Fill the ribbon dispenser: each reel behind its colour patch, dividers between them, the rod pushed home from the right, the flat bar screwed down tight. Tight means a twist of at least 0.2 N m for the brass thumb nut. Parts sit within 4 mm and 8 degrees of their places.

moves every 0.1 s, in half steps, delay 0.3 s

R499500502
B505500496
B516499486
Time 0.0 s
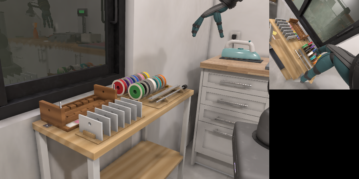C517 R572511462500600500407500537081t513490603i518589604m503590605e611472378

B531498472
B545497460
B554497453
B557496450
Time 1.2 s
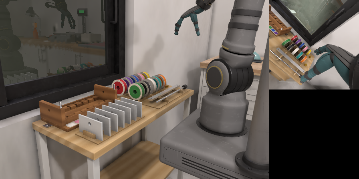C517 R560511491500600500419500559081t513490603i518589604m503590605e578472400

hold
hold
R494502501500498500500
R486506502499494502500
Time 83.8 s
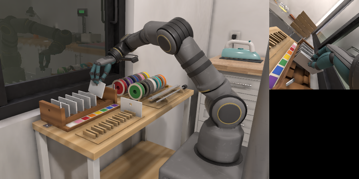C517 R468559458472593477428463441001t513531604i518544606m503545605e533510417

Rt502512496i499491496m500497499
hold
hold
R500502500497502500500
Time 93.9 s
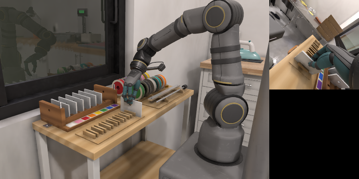C517 R501570439496600495442494419000t512532604i517545605m504545605e564496411

R499454504
R491442508499502502500
R479434519497506503500
R451444542491514508500
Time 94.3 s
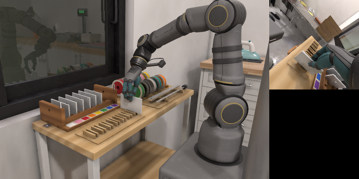C517 R501566439496600495442494419000t512532604i517545605m504545605e566496411

R422462568484520513500e390524509
R401482588481526518500e357540521
R391494597481528521500
R389502600480530522500
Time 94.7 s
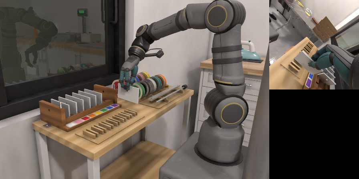C517 R497557442494600493438491422000t512532604i517545605m504545605e565496411

R393510599481528521500
R415530578483522517500
R445546553490516512500
R470542527
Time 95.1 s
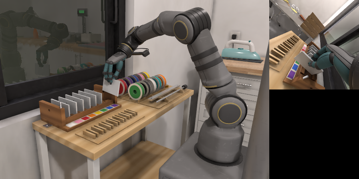C517 R480555456483597484429476433000t512532604i517545605m504545605e544503415

R487528513
hold
hold
hold
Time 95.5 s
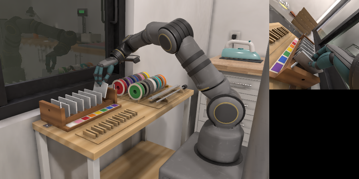C517 R471561464475595480426468441000t512532604i517545605m504545605e535511423

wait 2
R502504501499500502500
R502508501496498502500
R500512503
R500514503
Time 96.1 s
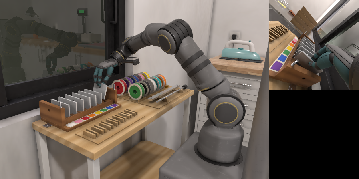C517 R470562465475595480426468441000t512532604i517545605m504545605e534511423

R500514503
R502512501500496500500
R500508503500490500500
R497504503500478500500
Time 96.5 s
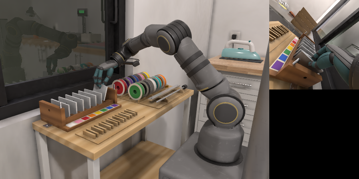C517 R470564465474594478426466441000t512532604i517545605m504545605e533512424

R496500505498466499500
R496500505498464499500t501513495m500496499
R496500505500466500500
R497500503500470500500
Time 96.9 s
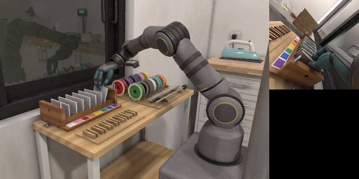C517 R470565465476594477430466437000t512532604i517545605m504545605e531515427

R497500503499474502500
hold
R502502501499494502500
R502504501
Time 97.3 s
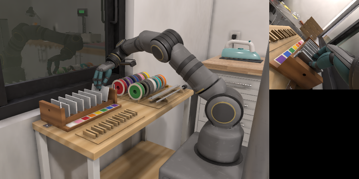C517 R470565465480594473442467426000t512532604i517545605m503546606e529520432

R502504501
R502504504
R502502504503500497500
R502500504513496490500
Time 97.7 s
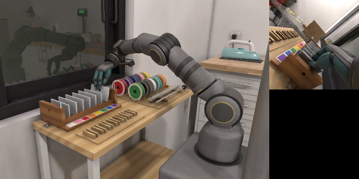C517 R469566466482594471447466423000t512532604i517545605m503546606e529522434

R500500500524496483500
R498500499530498478500
R500500497533502478500
R498500496524504483500
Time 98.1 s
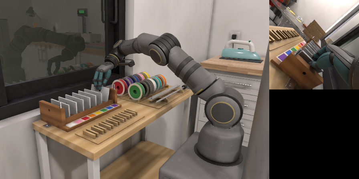C517 R470566466483595473447468422000t512533604i517545606m503546606e528523434

R497500495
R493500492507504495500
R493502489
R493504489504502498500
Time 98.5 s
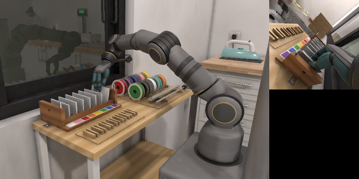C517 R470567466493599488444486418000t512533604i517545606m503546606e527520430

R493506489505502497500
R493508489505500497500
R495508493
R498508496
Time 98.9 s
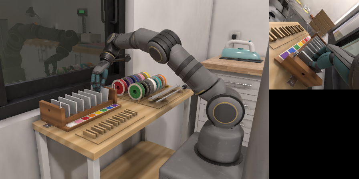C517 R469567464496600491443490419000t512532604i517545605m503546606e527519427

R500506500501500498500t500513496i500491497m500495498
R500502500
hold
hold
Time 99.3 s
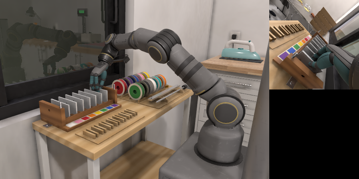C517 R468568463497600494442493419000t512532604i517545605m503546606e527519426

Rt501512496i499492497
R500498500t500505498i500496499m500498499
Rt500499500i500501500m500501500
R500492500t500499500
R502470501t500499500i500502500m500502500
R500440503t500498500i500502500m500502500
R502406504500502500500t500496500i500504500m500504500
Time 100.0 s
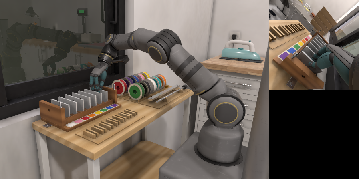C517 R468569463498600494442494419002t512531605i518545606m503546606e527519426

R507386508500506500500t501492499i500509499m500509499
R522396515500518500500t501488499i500513499m500513499
R538424526500532500500t501484500i500516500m500515500
R551456533500542497500t500482500i500518500m501517500
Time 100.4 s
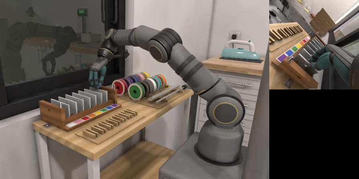C517 R468561463498600494442494419007t512529605i518548606m503549606e528518427

R555480537500548497500t500482500i500518500m501518500
R558492536500548497500t500482500i500518500m500518500
R560498538501550498500t500485499m500515499e538462466
R561500539501548498500i500509499
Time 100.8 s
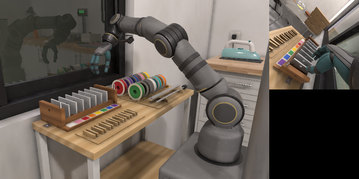C517 R472548466497600495432494427041t513513605i518566606m503566606e533514427

R561500539501550498500
R558500539501548498500m500502500
R558500539500550497500
R558498539500548497500
